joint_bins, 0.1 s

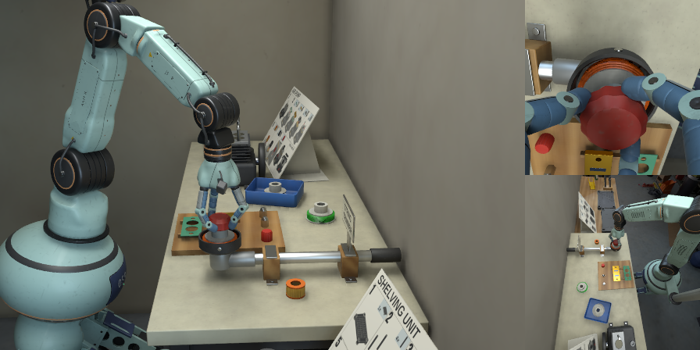R joints 34 2 112 8 57 163, 328 -211 135, 0 1 -100, -94 35 0, 44, tips 0 -28 145, 28 1 144, -17 30 144. Torso joints 143. Base. Camera 453 -1461 673, -2 95 -32, 100 2 -1

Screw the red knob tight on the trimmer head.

128 128 128 128 127 129 53 129 127 128 127 130 128 127 126 127 128 128 128 128
